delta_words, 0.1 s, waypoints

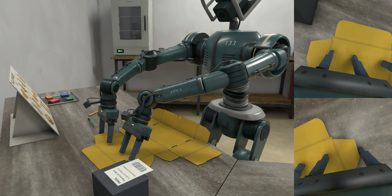R -181 449 921, -12 98 -14, -48 6 87, 90. L -77 448 775, -37 89 -27, -59 0 81, 55. Base. Camera 466, 0 30 96, 100 1 0

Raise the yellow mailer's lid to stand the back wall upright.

R right 1 down 2 near 6 tipaway 0 close 1 L down 11 away 2 tipaway 1 close 1 B500500500
